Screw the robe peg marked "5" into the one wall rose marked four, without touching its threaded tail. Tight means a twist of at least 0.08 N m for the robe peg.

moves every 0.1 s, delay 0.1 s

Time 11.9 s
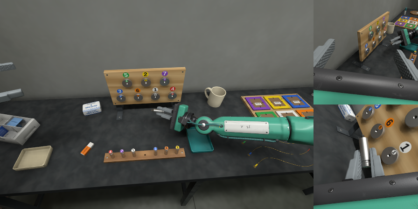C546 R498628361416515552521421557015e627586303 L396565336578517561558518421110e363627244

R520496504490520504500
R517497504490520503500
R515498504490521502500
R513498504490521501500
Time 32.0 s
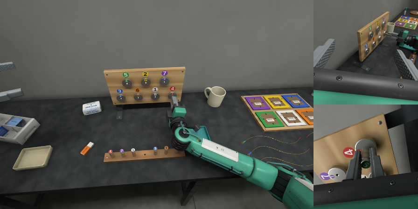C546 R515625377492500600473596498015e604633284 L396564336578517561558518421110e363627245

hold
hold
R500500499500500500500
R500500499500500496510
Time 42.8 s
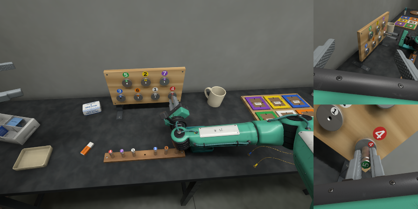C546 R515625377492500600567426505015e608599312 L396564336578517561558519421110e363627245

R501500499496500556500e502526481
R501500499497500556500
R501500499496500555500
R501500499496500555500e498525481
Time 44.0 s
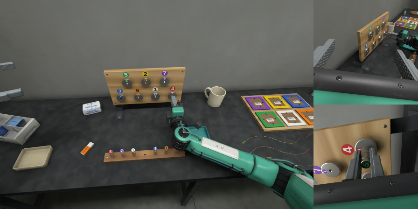C546 R515625378492500600492600500015e605631286 L396564336578517561558518421110e363627245

R501500499498500533500
R501500499499500513500
hold
hold
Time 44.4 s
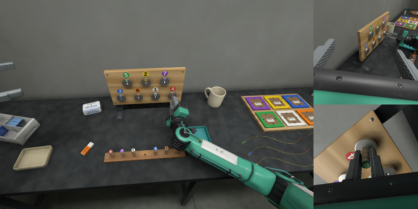C546 R516625378492500600454589497015e602637280 L396565336578517561558518421110e363627245

R500500499501500477510
R500500499503500454500e511481522
R500500499504500444500
R502498499504500443500e511475526
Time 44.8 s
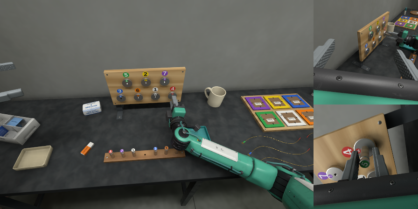C546 R515625377492500600494600500025e604633284 L396565336578517561558518421110e363627245

R501498499504500444500
R501498499504500445500e507475523
R501499499504500445500
R501499500504500444500
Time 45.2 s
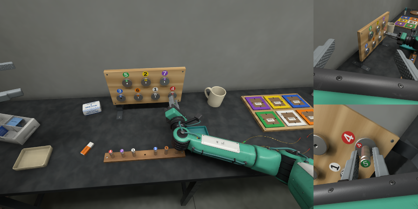C546 R515625377492499600570571506025e608623294 L396564336578517561558518421110e363627245

R501499500503500444500e503474522
R501499499503500445500
R501499499504500445500
R501499499504500445500e498474521
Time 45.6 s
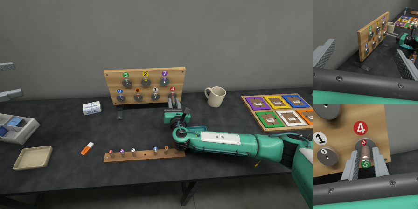C546 R515625377492500600600497508025e610612302 L396565336578517561558518421110e363627244

R501498499504500445500
R500498499503500445500
R500499499503500444500e494473519
R500499499504500444500
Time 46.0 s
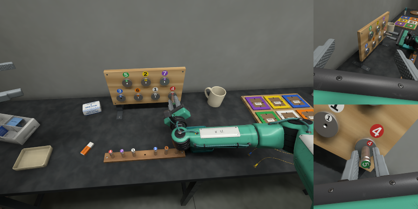C546 R515625377492500600565424505025e609601310 L396564336578517561558518421110e363627244

R501499500504500444500e490470520
R501499500503501453475
R501498499500500490500
R501499499498500532500
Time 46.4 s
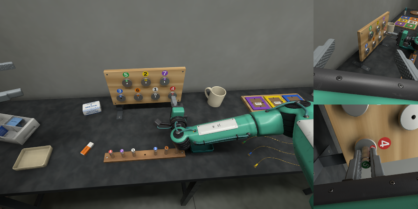C546 R516625377492500600500400500015e606589318 L396564336578517561558518421110e363626244

R501499499496500553500
R501499499496500557500e507527482
R501499499497500557500
R501499499496500556500
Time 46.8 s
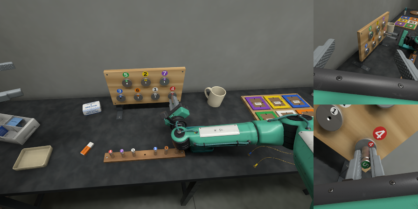C546 R515625377492500600567426505015e608599312 L396564336578517561558519421110e363627245

R501499498496500556500
R501499498497500556500e500525482
R501499498497500556500
R501500498496500556500
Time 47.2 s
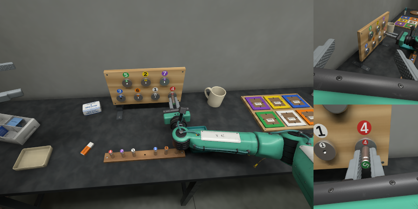C546 R515625377492500600600500508015e610610304 L396565336578517561558518421110e363627244

R501500498496501556500e496526480
R501500498496501555500
R501500498496500556500
R501500498496501556500e492524479
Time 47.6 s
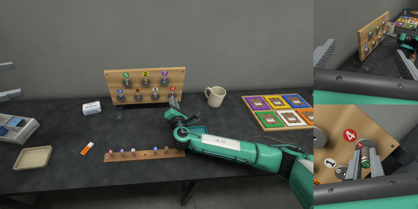C546 R515625378492500600568573506015e609620295 L396564336578517561558518421110e363627245

R501500498496501556500
R501500498496501555500
R501500498496501556500e487524477
R501500498496501552500
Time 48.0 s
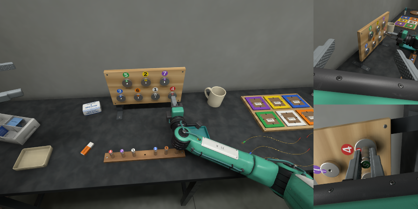C546 R515625378492500600493600500015e605631286 L396565336578517561558518421110e363627245

R501500498498500534500
R501500498499500513500
hold
hold
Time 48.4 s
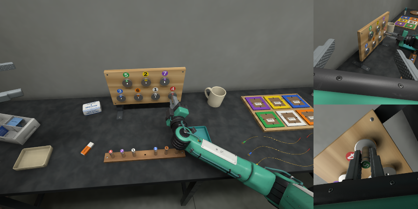C546 R516625378492500600454589497015e602637279 L396565336578517561558518421110e364627245

R501500498501500477511
R501500498503500454500e512480523
R501500498504500445500
R501500498504500444500
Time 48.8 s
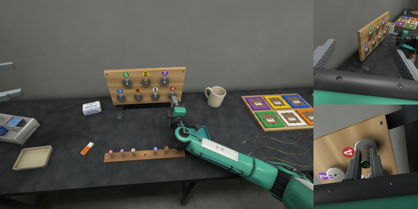C546 R515625377492500600495600500015e604633284 L396564336578517561558518421110e363626244

R501500499504500445500e508475524
R501500499504500443500
R501498499504500444500
R501499499504500444500e504475522
